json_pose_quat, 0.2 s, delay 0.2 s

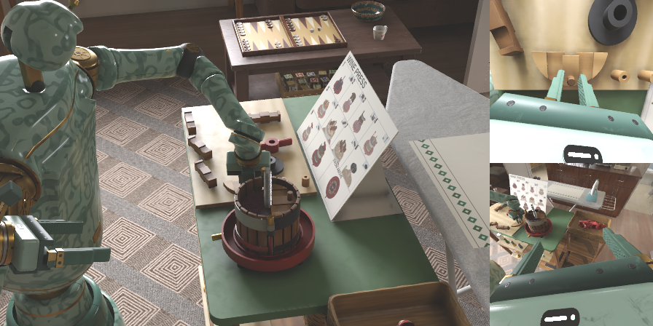R 298 -378 451, 77 51 -38, 61 -75 26, 110. L 482 293 42, -2 31 -95, 100 5 0, 27. Base. Camera 636 -1128 1172, -9 80 -60, 100 10 -3
{"right": {"position": [0.298, -0.378, 0.451], "rotation": [0.082, -0.756, -0.347, -0.549], "gripper": 0.110}, "left": {"position": [0.482, 0.293, 0.042], "rotation": [0.113, -0.679, -0.717, -0.108], "gripper": 0.027}, "base": [0.000, 0.000, 0.000]}

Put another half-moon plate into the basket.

{"right": {"position": [0.298, -0.379, 0.451]}, "left": {"position": [0.482, 0.294, 0.041], "gripper": 0.000}}
